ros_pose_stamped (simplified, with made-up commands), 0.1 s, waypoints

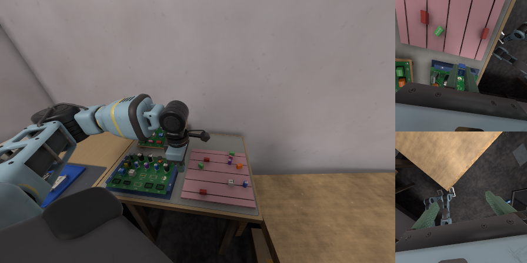R 341 -363 218, 0 0 -100, 0 -100 0, 110. L 430 262 86, 1 -1 -100, -91 -41 0, 15. Base. Head 32 36. Camera 196 46 472, 69 43 -59, 53 -85 0
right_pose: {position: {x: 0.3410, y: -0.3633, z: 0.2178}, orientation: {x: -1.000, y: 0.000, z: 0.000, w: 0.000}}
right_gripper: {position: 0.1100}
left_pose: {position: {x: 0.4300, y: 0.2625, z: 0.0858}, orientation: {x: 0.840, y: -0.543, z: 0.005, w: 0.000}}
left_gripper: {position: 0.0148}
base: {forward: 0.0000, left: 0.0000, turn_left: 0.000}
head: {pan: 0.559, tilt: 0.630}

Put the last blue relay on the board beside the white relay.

right_pose: {position: {x: 0.3406, y: -0.3632, z: 0.2179}, orientation: {x: -1.000, y: 0.000, z: 0.000, w: 0.000}}
left_pose: {position: {x: 0.4011, y: 0.3246, z: 0.0860}, orientation: {x: 0.839, y: -0.543, z: 0.003, w: -0.003}}
left_gripper: {position: 0.0078}
base: {forward: -0.0005, left: -0.0001, turn_left: 0.000}
head: {pan: 0.557, tilt: 0.630}
